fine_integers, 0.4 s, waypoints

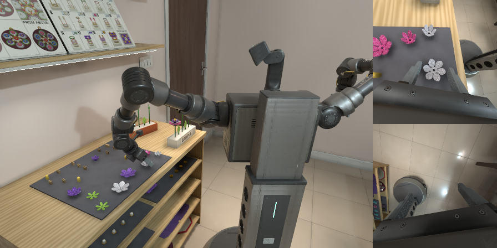R 361 -520 184, 0 0 -100, 0 -100 0, 110. L 82 556 32, 43 -40 -81, -69 -73 0, 64. Base. Camera -932 370 654, 92 -1 -38, -1 -100 1
36090,-51974,18391,-31413,4,2,11000,8154,55633,3156,25897,-10333,8463,6355,0,0,0

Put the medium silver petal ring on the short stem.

36087,-52007,18368,-31413,11,3,11000,8147,55589,2519,25911,-10332,8447,6355,-3,-3,-3
